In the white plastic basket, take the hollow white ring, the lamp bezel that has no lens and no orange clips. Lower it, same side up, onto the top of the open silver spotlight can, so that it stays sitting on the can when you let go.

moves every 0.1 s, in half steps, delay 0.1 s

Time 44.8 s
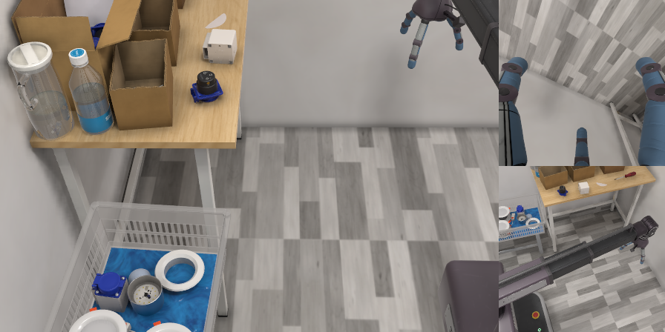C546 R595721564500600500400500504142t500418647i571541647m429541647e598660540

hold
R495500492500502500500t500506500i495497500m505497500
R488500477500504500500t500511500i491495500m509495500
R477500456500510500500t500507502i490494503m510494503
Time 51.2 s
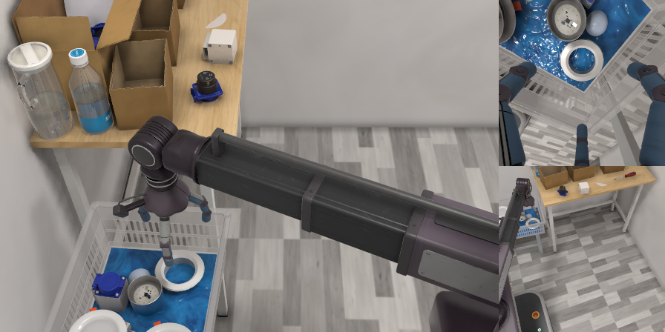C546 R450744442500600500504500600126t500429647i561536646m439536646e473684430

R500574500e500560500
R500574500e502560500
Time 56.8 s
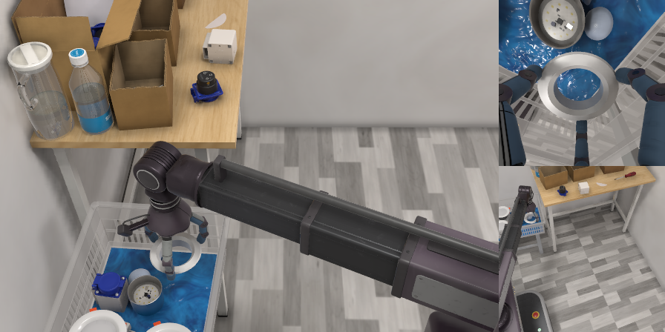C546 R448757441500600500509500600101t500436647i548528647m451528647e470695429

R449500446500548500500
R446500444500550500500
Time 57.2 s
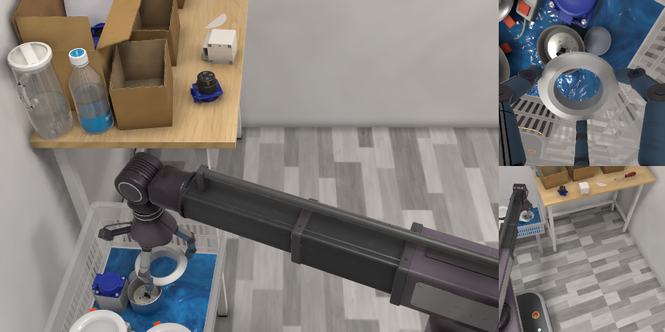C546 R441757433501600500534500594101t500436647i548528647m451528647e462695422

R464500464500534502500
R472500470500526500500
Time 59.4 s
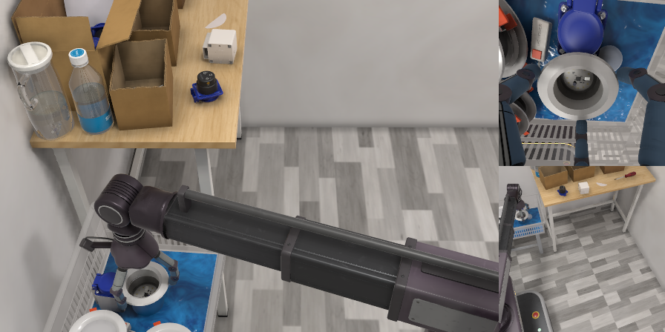C546 R434761426500600500553500585107t500433647i551529647m449529647e457700417

Rt500498500
Rt500501500
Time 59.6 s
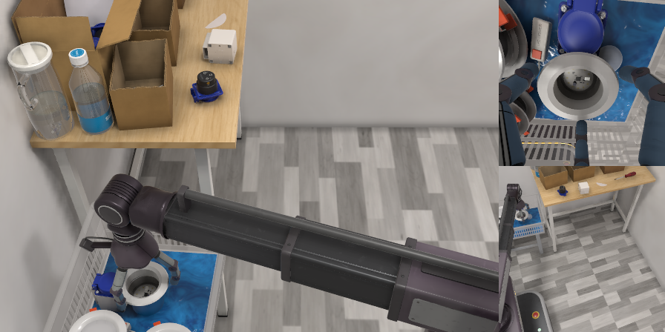C546 R434761426500600500553500585118t500431647i557533647m443533647e457700417

hold
hold
hold
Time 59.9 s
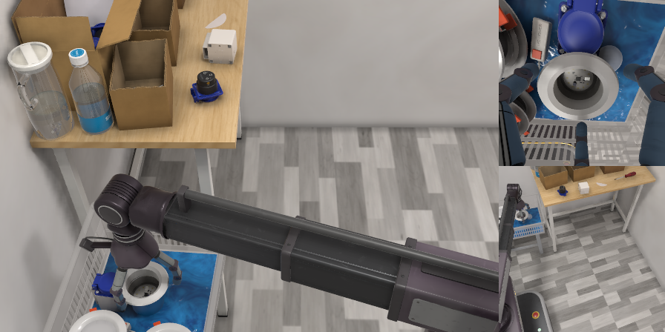C546 R434761426500600500553500585118t500433647i558533647m442533647e457700417

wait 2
R500492500e500492500
R500478500e500478500
R500458500e500462500
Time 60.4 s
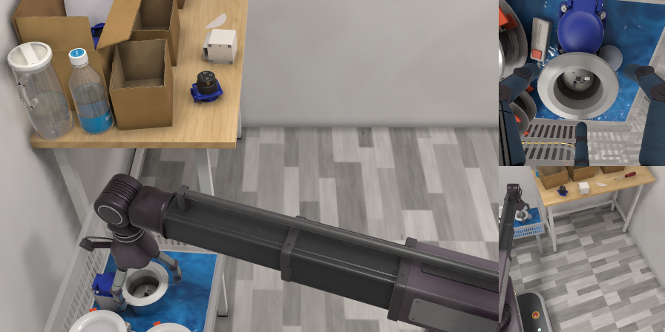C546 R434760426500600500553500585118t500433647i558533647m442533647e457699417

R500440500e500448500
R500426500e500440500
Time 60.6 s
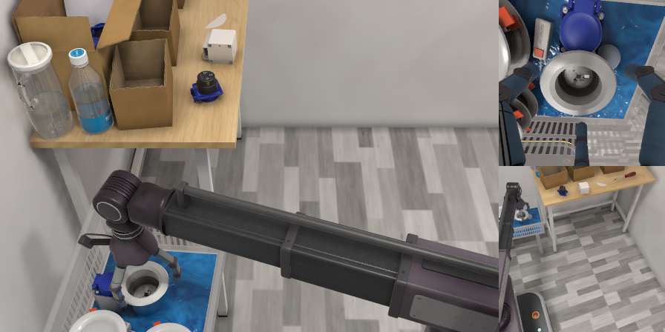C546 R434755426500600500553500585118t500433647i558533647m442533647e457695417

R500424500e500438500
R500424500e500438502
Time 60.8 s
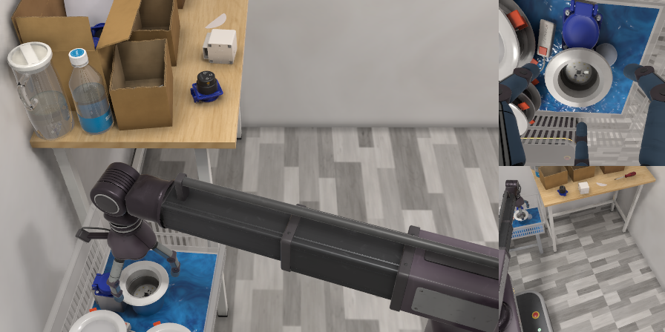C546 R434751426500600500553500585118t500433647i558533647m442533647e457690417

R500424500e500440502
R500426500e500440502
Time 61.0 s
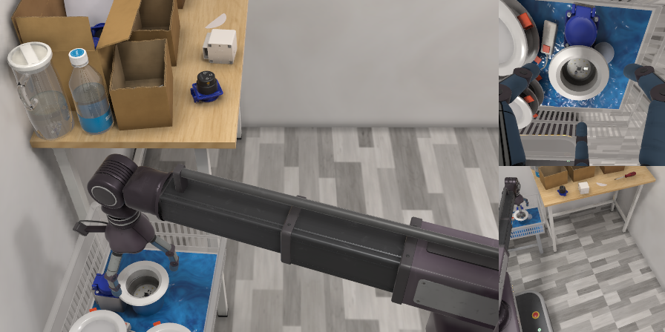C546 R434746426500600500553500585118t500433647i558533647m442533647e457685417

R500424500e500440502
R502426500e500440500
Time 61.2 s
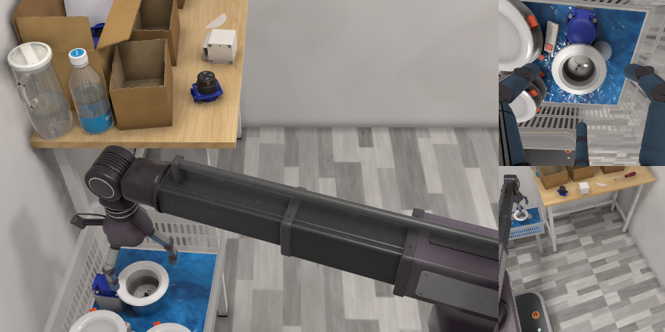C546 R434741426500600500553500585118t500433647i558533647m442533647e457680417

R502430500e500440500
R500444500e500444502
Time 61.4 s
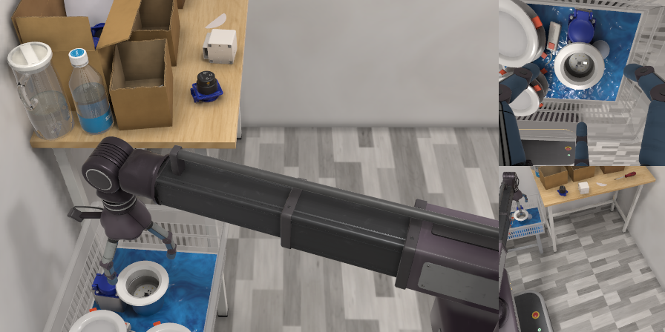C546 R434736426500600500553500585118t500433647i558533647m442533647e457675417

R500462500e500462502
hold
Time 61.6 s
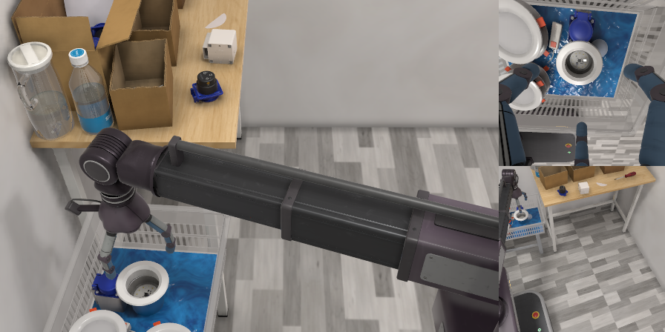C546 R434732426500600500553500585118t500433647i558533647m442533647e457671417

hold
hold
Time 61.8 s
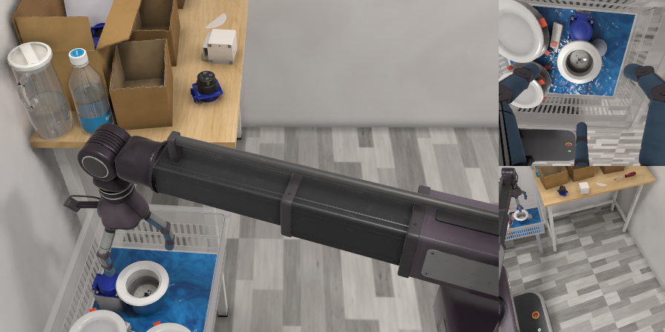C546 R434732426500600500553500585118t500433647i558533647m442533647e457670417

hold
hold
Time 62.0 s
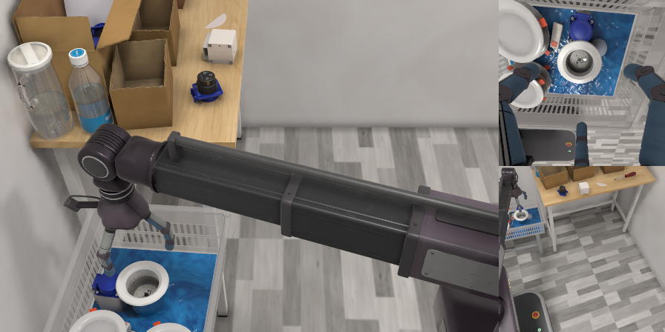C546 R434732426500600500553500585118t500433647i558533647m442533647e457670417

hold
hold
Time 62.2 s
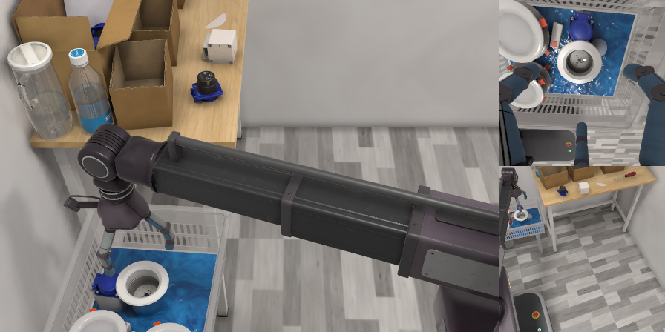C546 R434732426500600500553500585118t500433647i558533647m442533647e457670417

hold
hold
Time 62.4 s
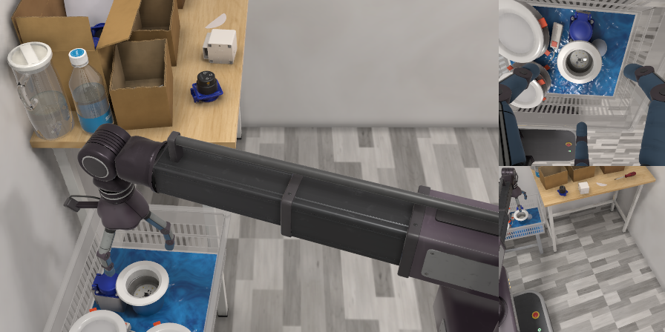C546 R434732426500600500553500585118t500433647i558533647m442533647e457670417

hold
hold
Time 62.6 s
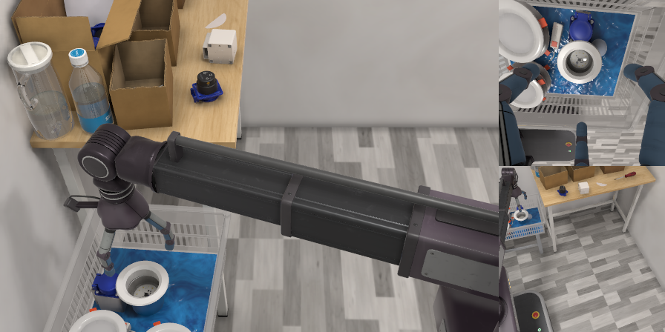C546 R434732426500600500553500585118t500433647i558533647m442533647e457670417

done
